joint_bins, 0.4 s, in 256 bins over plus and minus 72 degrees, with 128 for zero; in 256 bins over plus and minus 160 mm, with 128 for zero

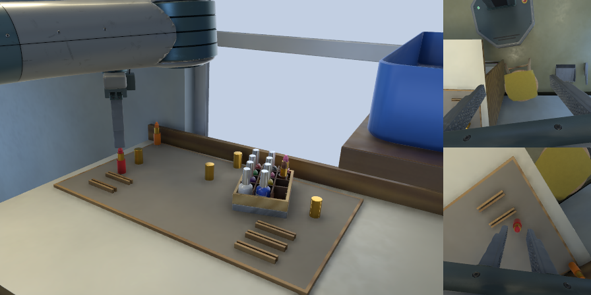R joints 96 45 -97 106 -87 86 -67, 593 -246 98, 0 0 -100, 79 61 0, 38. L joints 116 26 -74 128 -55 96 -72, 355 73 325, 0 0 -100, 0 100 0, 128. Torso joints 616. Base. Camera -109 -792 419, 87 34 -36, 38 -92 3

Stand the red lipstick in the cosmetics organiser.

124 128 124 127 124 122 128 75 128 128 128 128 128 128 128 255 128 128 128 128
